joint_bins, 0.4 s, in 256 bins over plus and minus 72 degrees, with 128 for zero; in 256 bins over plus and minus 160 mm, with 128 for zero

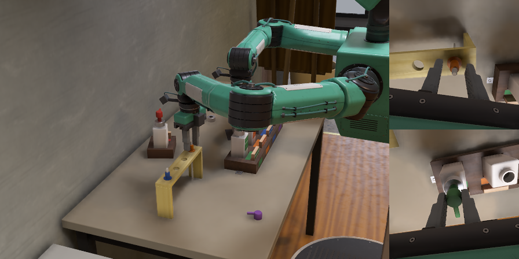R joints 96 -6 -88 91 -84 91 -86, 442 185 177, 1 0 -100, 5 -100 0, 23. L joints 112 62 -116 109 -82 81 -148, 542 360 140, 0 0 -100, -19 -98 0, 36. Torso joints 573. Base. Camera -105 1645 867, 40 -81 -43, -90 -43 -3

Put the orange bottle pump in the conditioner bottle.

126 128 126 128 126 126 128 0 127 128 128 128 128 127 128 0 127 128 128 128
